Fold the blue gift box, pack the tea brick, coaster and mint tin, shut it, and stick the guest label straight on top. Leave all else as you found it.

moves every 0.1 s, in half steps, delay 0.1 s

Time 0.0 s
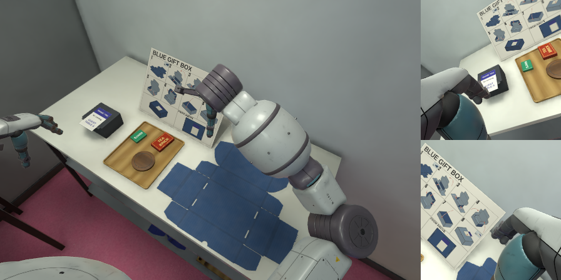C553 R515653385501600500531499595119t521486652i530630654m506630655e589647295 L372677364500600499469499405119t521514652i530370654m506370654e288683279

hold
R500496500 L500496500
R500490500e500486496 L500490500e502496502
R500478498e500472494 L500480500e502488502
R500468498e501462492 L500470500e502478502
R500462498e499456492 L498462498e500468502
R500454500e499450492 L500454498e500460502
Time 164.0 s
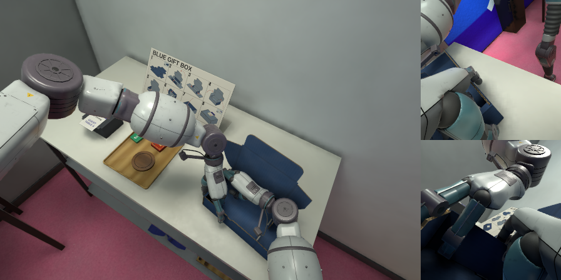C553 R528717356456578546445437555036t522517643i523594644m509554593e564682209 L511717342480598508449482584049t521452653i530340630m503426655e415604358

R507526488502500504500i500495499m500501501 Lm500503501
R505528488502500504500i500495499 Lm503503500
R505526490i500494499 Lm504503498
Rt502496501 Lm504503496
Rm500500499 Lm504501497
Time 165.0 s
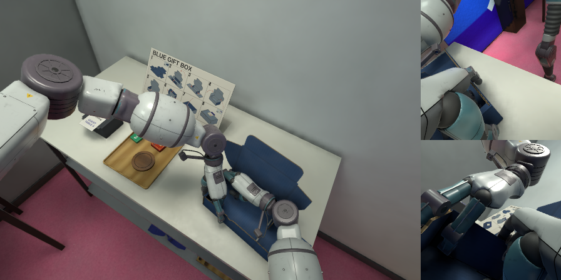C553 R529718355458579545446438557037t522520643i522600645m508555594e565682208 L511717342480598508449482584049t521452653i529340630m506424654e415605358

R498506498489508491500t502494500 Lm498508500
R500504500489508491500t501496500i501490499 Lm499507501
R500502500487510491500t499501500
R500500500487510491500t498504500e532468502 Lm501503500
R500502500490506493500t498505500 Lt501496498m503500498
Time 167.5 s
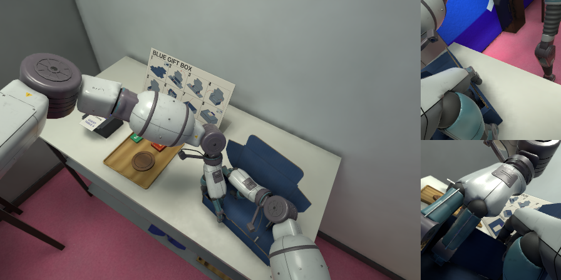C553 R529716356471587539448451570037t522518643i523596644m508554593e574674207 L510717343480598508449482584050t521450652i529340630m505420655e414604358

R500512496496500498500m501500500 L499504508500496502500t500498501m499505500
R500520494i499500500 L499506512t501494500m500504499
R500524496496500498500 L501506510500496502500t502490499
R498526496m500499499 Lt502490497m501504497
R500530498 Lt502490497m502505497
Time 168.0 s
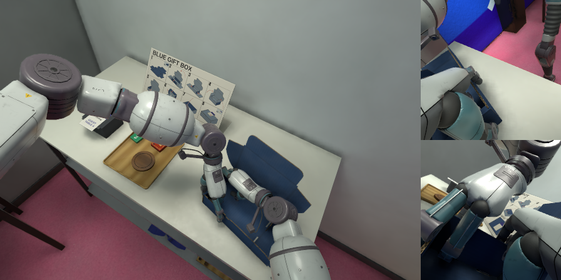C553 R529716355472588539447452570039t522518643i522599645m509555594e574674207 L510717343479597508448482584046t522448652i530340630m503425657e414605358

R500534498 Lt502493497m502506496
R498536498i500496499m500498497 L502504506
R498538498
Ri500495499m500497496
Ri500494499
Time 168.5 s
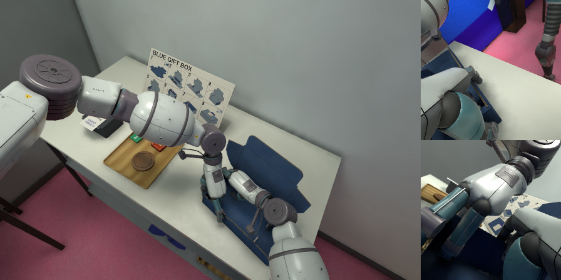C553 R529717355471587540448451570040t522518643i522601645m509556595e573675206 L510717343479597508448482584046t522448651i531339629m504424655e415605358

R498536500
Rm500496495
Ri500493500
Rm500496494
Ri500492500m500496494 Lt499504501m503508499
Ri500492499m500496494 Lm503510499
Rm500496494 Lt500504500
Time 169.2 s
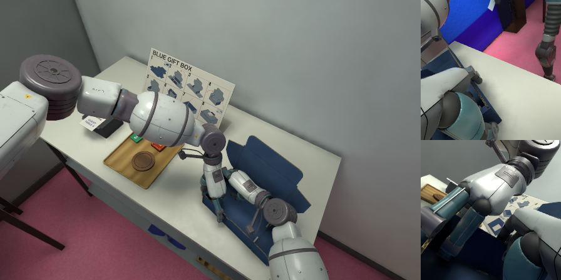C553 R529717355471587541448450569039t522518643i522599645m509555594e573675206 L510717343479598508448482584047t522449652i531339629m505425656e415605358

Rm500496494 Lt500500499m501509497
Lt500499498
Lt500495497i497500500
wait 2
Lt499499502
Ri501492499 Lt500495502
Lt500492501
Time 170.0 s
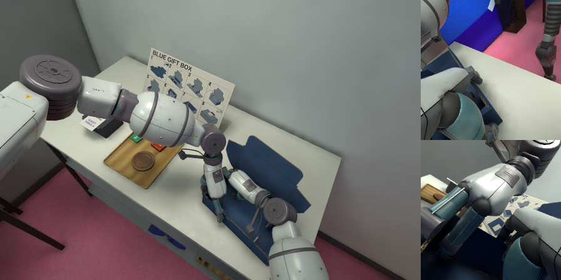C553 R529716355471587541448450569038t522518643i522599645m509554593e573675206 L510717343480598508448483584048t522451651i530339630m506426657e414605358

Lt501490499
Lt501491497
R500540496i500493498 Lt499497498
R500546496m499497496
R500550496
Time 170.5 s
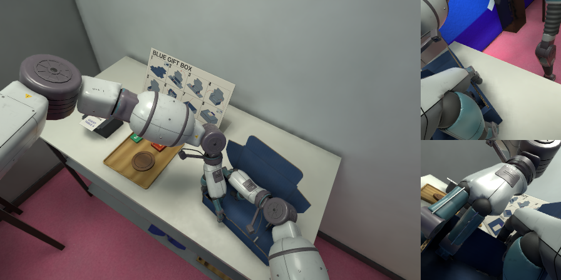C553 R529716355472587541448450569038t522518643i522598645m508554592e573675206 L510717343480598508448482584046t522449653i530339630m506425657e415605358

R498556496 Lt498503500
R498558496 Lt498503499
R498558496 Lt498506499
R498558496i500491499m500496495 Lt498506499
Lt500499499
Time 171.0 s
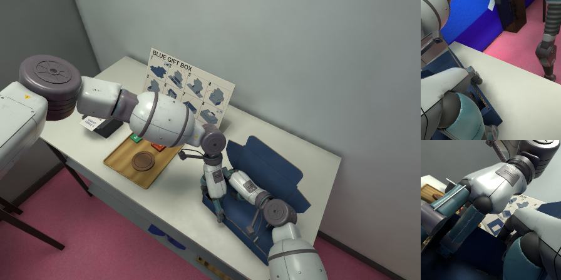C553 R530717355471586542448449569039t522518643i522600644m508555594e572676206 L510717343480598508448482584050t520454652i530339630m506426657e415605358

Lt500496500
Ri501490499 Lt501495501
Ri501489499m501496493
Lt501497500
R504506506500500500500 L502504506500500500500t502494498
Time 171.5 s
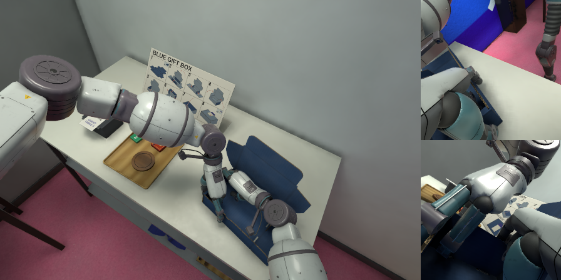C553 R529717355471586542448449568039t522518643i522600645m508555594e572676206 L510717343480598508448483584048t520452653i530339630m506426657e415605358

R504506506i501489499 Lt502493497
Rm500497496 Lm500507497
Ri500490499m500498498 Lm500506498
Rm500499500 Lt502493497
R500520494492500499500m499500501
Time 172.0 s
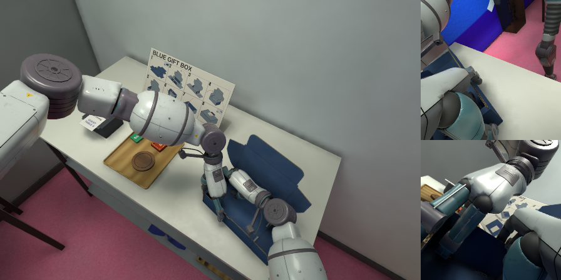C553 R530716356471585543448448568034t522518643i523596645m509549586e572677205 L511717343481598508449483584047t521450652i529339630m506426656e414605358

R499544490486498497500i500493499m499502502
R497558488484498497500i500494499m499502503
R495558490i500492498m500502503
Rm500503504
Rt501495501i501487498m500503504 L500506502498498502500
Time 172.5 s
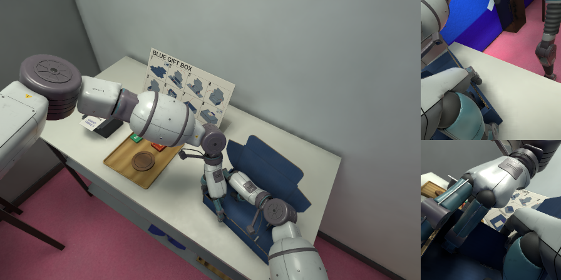C553 R530719355472588538448452571034t521522642i522603645m509550587e573675206 L511717343481598509449482584047t522450651i529340630m506426657e414605358

Rt502494502i501485498m500504505
R494536500494498500500t502493502m500504505
Rt503491503i502483498m500505506
Rt503490503i502482498
Rt503491503m498500490
hold
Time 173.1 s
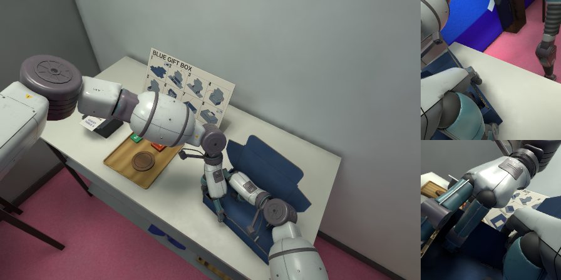C553 R530720354472588538448453571033t521523642i522604645m509551588e573675206 L511717343480598508448483584047t522450651i529340630m506426657e414605358

hold
hold
Ri502486498
hold
hold
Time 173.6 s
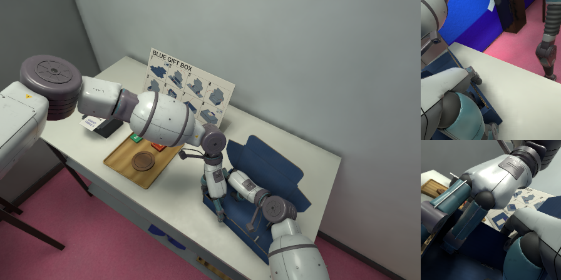C553 R530720355473590535447456572034t521521642i522600644m507551578e574674208 L511717343480598508448483584046t522450651i529340630m506426657e414605358

hold
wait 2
R496526498
R496514500
R496504502
R496496502
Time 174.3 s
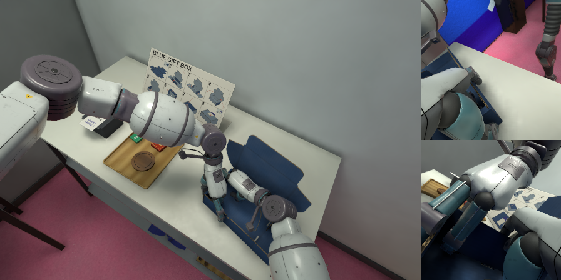C553 R530719355473590535446456572034t521520643i522598644m507551578e574673209 L511717343480598508449483584046t522450651i529340630m506426657e414605358

R496484502502502502500
R496474504502504502500t502497501e508488499
R496464506502504502500i501492498
R496466506500504502500
R493476508500504500500t501499500m500501502
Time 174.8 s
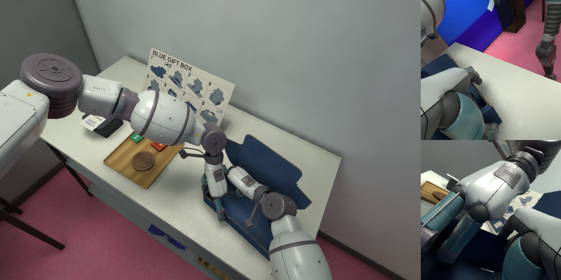C553 R529714356474590535448456573036t523515645i523594645m507550577e576671209 L511716343481598509449483584046t523449651i530340630m506427656e414604358

R491482513 L494514500t499500501
R489490515t500499500i500494498 Lt499497501
Lt499494500
R500500504i500495498 Lt500489497
Lt500487495
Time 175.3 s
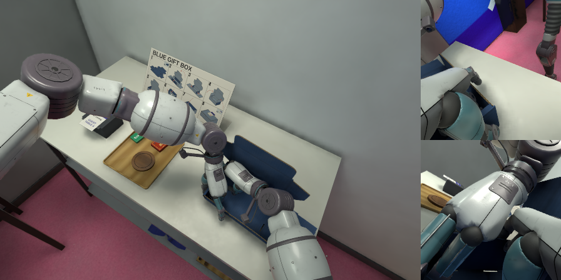C553 R526711359475590536449456574037t524514645i524593645m507550577e576670211 L511717344480598508448483584047t522452653i528340630m506430655e414604358

R500500500500500500500 L500500500500500500500t500490496
Ri500496498 L500500500
hold
Rm500500502
hold
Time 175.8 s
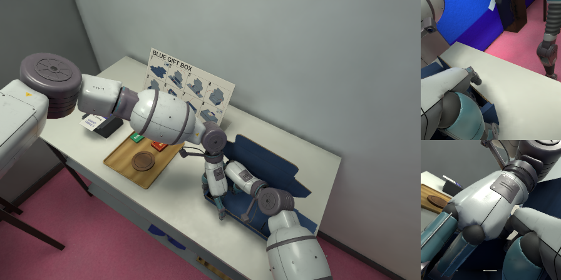C553 R526711359475590536449456574037t524514645i524593644m507550577e576670211 L511716344481598508448483584045t522450652i528340630m506428655e414604358

R500500500m500500502
R496502506502500500500
R491506511i499496499m500501502
R491512509
R496518506500502500500
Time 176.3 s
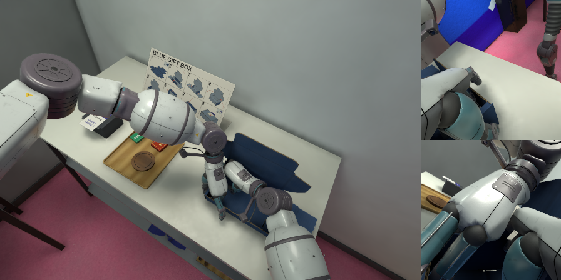C553 R525711360474589537449455573036t524514645i524593644m507549578e575671212 L511716344481598508448483584045t522450652i528340630m506429655e414604358

R500522500i499497499
R500522498
hold
hold
Ri500497499
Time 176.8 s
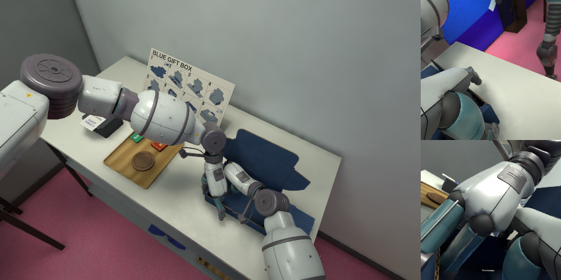C553 R525715361474589538450454573037t523514645i523593644m507549578e573673212 L511717344480598508448483584045t523450652i528340630m506428656e414605358

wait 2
R502510498t500499500
R504516494
R507520492t500498500
R509520493
hold
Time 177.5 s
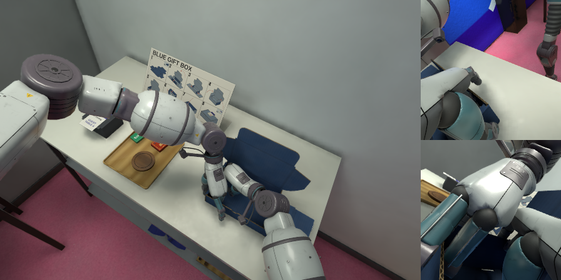C553 R525717360474589537450455574037t525515644i523595644m507550579e573673212 L511717344480598508448483584045t523449652i528340630m506427656e414605358

hold
hold
Ri499508499
Ri498517501
Ri504518501
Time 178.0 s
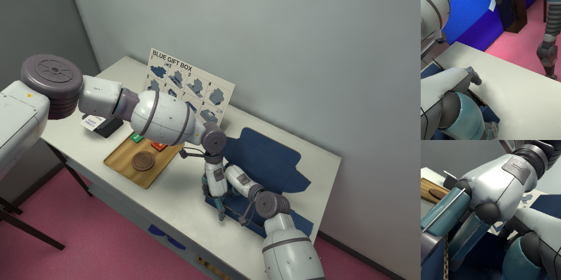C553 R526718360475590537450456574038t525516644i522599644m507550579e573673211 L511717344480598508448483584045t522448652i528340630m506426657e415605358

R500504498i504511502
Ri503503503
hold
Ri498500502
Ri498503502
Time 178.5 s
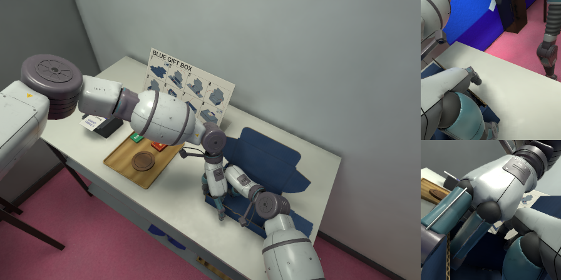C553 R526718359475589537450455574045t524516644i524613648m507550580e573674211 L511717344480598507448483584045t522448652i528340630m506426657e414605358

hold
Ri500504501
Ri500504501
hold
R500502500
R500492500 L500498500502498500500
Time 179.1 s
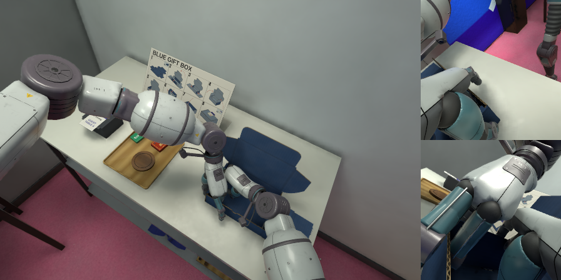C553 R526718359475589537450455574050t525515644i523620650m507550580e573674211 L511717344480598507448483584045t522448652i528340630m506426657e414605358

R500480500 L500498500502496500500
R500470500 L500500500500496500500
R498470502500496500500i503499502 L500502498500496500500
R493478510500488502500i504497503 L500502498500494500500
R489486519500478502500i505496503 L500500500502494500500
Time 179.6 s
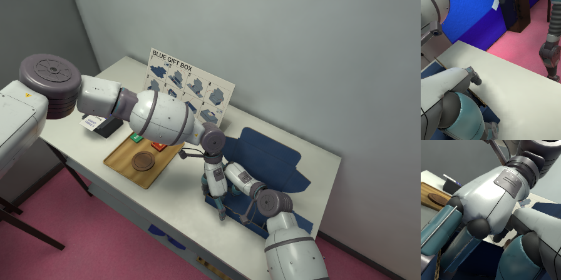C553 R526712359474589537448455573052t524513645i525620651m507550580e574672211 L511717344480598507445483582045t522448652i528340630m506426657e414605358

R482494525500472500500i503498502 L500502502500494500500
R482498527500470500500i502500501 L500502502500494500500
R489504519500478500500i501501501e487492545 L500502500500494500500
R495512510e492496524 L500500500500494500500
R500520502e493502508 L500500498500494500500
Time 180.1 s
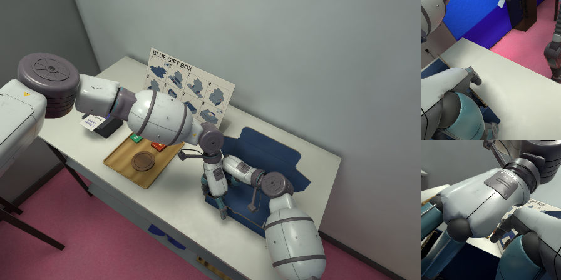C553 R522712365467589531434455560051t524513645i529618654m507550580e571671223 L511717344480598506441483579045t522448652i528340630m506426657e413604358

R498520498 L500498498502494500500
R500514498
hold
hold
hold
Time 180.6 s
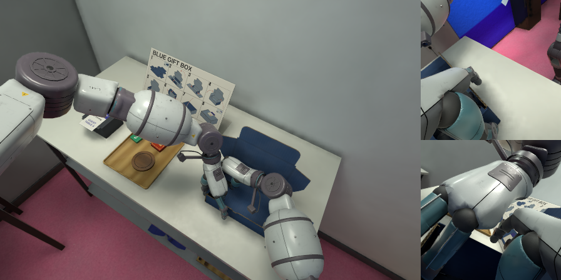C553 R522714365467589531434455560051t524513645i529618654m507551579e570671224 L511717344480598506438483577045t522449652i528340630m506426657e412604358

R500510500 L502500500500492500500
R500514500 L502502500500486500500
R500518500 L500502500500488500500
R502522500 L500500502
R502526500
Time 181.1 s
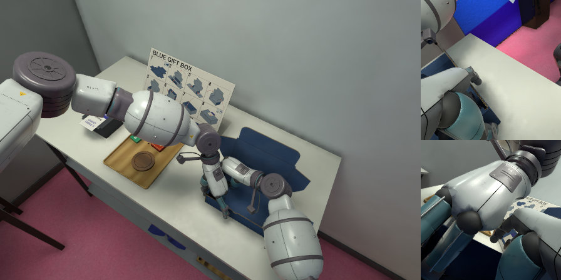C553 R522714365467589531434454560051t524513645i529618654m507551579e570671224 L511717343479598504433483572046t521449652i528340630m506426657e411604358

R502532500
R500536500
R500542500
R500546500
R500548500
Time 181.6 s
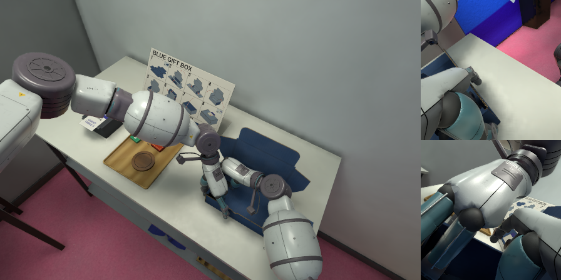C553 R522715365467589532434454559052t524513645i529618655m507552577e569672224 L511718343479598504433483572046t521449652i528340630m506425657e411604358

R500550500
hold
hold
hold
hold
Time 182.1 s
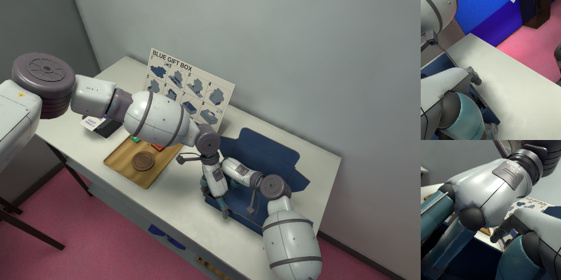C553 R522715365468589533434454559052t524513645i529618654m507552577e569672224 L511718343479598504433483572046t520449652i528340630m506425657e411604358

R500524500t498500507i492493500m502502516 Lt500501500m500504498
R500502500t498500508i492489500 Lt500500501m500501500
R498478502t498500506i493487499m501502514 L502496502t500501500m500499500
R500454506t499505502i498496501e518478507 L504494502
R504438500498498502500t501516499i501489501m500500498 Lt500499499m500498500
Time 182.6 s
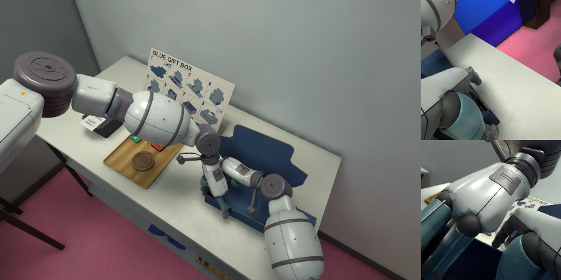C553 R522713364467589531434455560047t522512652i521606654m509554592e570672223 L511718343479598504433483572049t521451653i528340630m506425657e411604359

R513446485496498500500t496500500i500497499m500500501 Lm500498500
R531462464494496496500t497496500m500500501 L500502496t499505500m500494500
R548470447493494491500t497491500 Lt500517500i501500500m500489498
R558474440491492489500t500496500 Lt500524501m500486497
R559476438489492489500e547460461 L500502498t501528501i502500500m500484498
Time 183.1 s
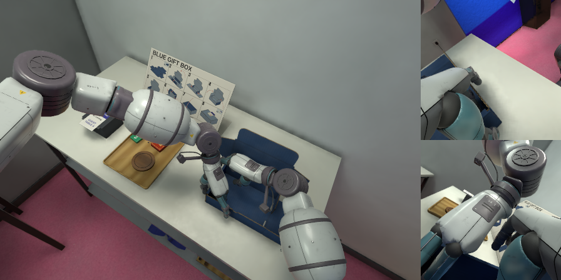C553 R530700357471592526430460560044t519514652i521603653m509554593e579664220 L512716343479598504433483572062t521461652i528340630m506416656e411603358

R559476438489492491500e545458461 Lt501526501m500482499
R559476438491494491500t501500500e543460459 Lt500525500m500481500
R557478436491494489500t501500500 L500502498t500524500m500479500
R557482436489492489500 Lt500520500m500478500
R555488434491492491500 Lt500515499m500481500
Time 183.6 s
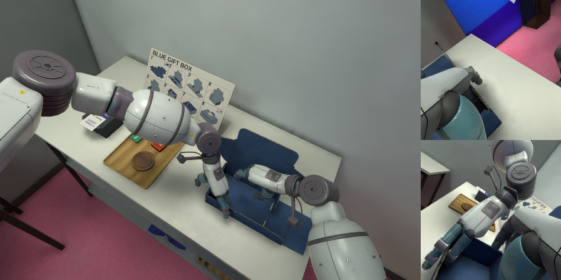C553 R547693338479596516423474558045t520513652i521603653m509554593e592652206 L512716343479598504433483572119t521504654i530340630m505384655e411603358

R553498432491494491500 L500502498t500512498m500485499
R549510427493494491500 L498498498498502494500t500511496m500488497
R549510425493494491500 L498486498501506486500t500511494m501487494
R547512425493494491500e522472439 L494470500500508478500t500512493m501487492
R547510425493494491500 L492452499498508476500t501511493m500487491
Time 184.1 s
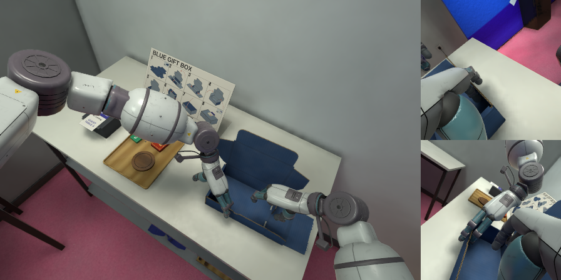C553 R559694321486598510419482556045t520513652i521603653m509554593e597648195 L512714343486599505434487574119t521519649i530340630m506364651e408603359

R547512425493496491500 L498432506494504477500t502512493m500488491
R547514425492496493500 L509420511491498483500t498512493m500488490
R549514425494494494500 L538432529493488489500t499510491m500490491
R547512431494494494500 L563456541496482496500t499512489m500490491
R531510456 L552484532498486500500m500493493
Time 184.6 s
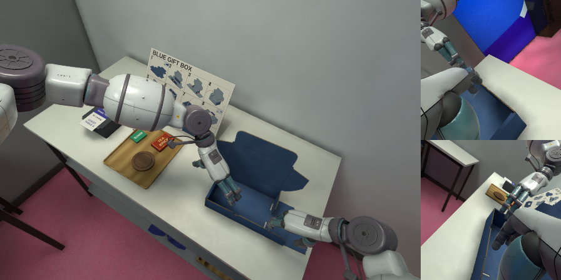C553 R571696301492600505415491552045t520513652i521603653m509554593e601641179 L517696347502600500431501572119t521538637i530340630m506345637e396600359

R513506485496498498500
R500502500 Lt500502498
Lm500499500
hold
hold
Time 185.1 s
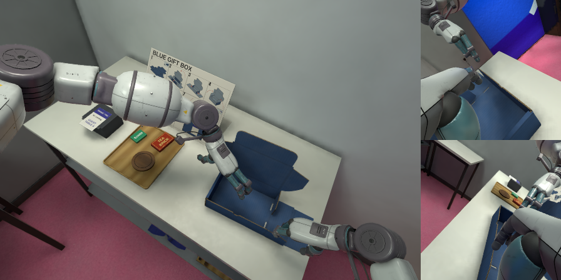C553 R574697298494600503414493551045t520513652i521603653m509554593e601639175 L521695350502600500428501569119t521544630i530340630m506340631e401600359

R502502498
L500504498
hold
hold
L500500500
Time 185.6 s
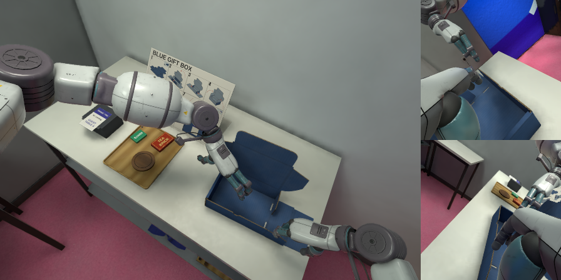C553 R574697297494600503414493551045t520513652i521603653m509554593e601639175 L522696349501600500428501569119t521544630i530340630m506339631e401600359

hold
Li499502502m500502501
Lt501494506i497508509m500518507
Lt503486513i494518516m500570503
Lt497474519i493524518m501594481
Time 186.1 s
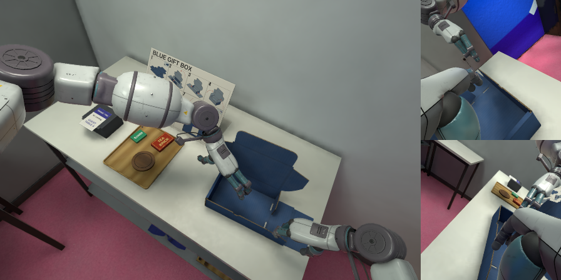C553 R574697297494600503414493551045t520513652i521603653m509554593e601639175 L522695349501600500428501569119t521542633i528344635m506350636e401600359

Lt500476516i495523514m503581458
Lt502484509i497517509
Lt501492503i498508503m501512480
Lt500497501m501503492
Lm500502495
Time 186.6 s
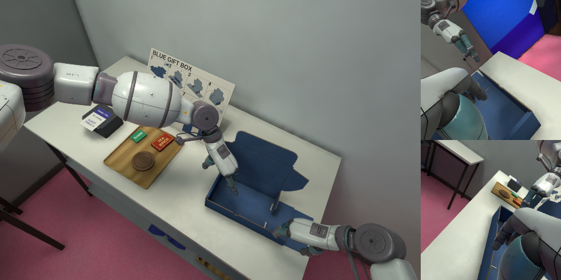C553 R574697297494600503414493551045t520513652i521603653m509554593e601639175 L522695349501600500428501569086t523515652i522373653m508444598e401600359

Li500496499
hold
Lm500500499
hold
hold
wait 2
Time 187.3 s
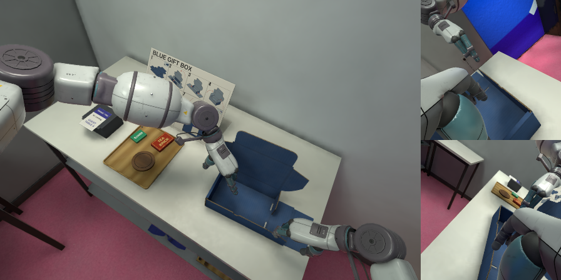C553 R574697297494600503414493551045t520513652i521603653m509554593e601639175 L522696349501600500428501569085t522514652i522372653m508445593e401600359

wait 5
L517504491502488500500t500493502i500502501
L533506484504476498500t500490502i500505502
L544506479504472496500t500487501i500509501
L544506479504472496500t500488500i500511501
L541508481504474496500t499490500i500510500e538460501
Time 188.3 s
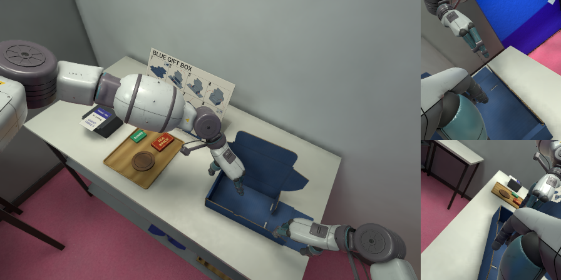C553 R574697297494600503414493551045t520513652i521603653m509554593e601639175 L528697346502600502418500557069t522502654i522381656m508445593e404598359

L537512483504474496500t499491500e542456501
L531518486504480498500i500505499e538470499
L519530489502488498500t500496500i500507500e532490498
L510534499502494498500t500497500i500508500e520504497
L504536500t500497500i500503500e512518499
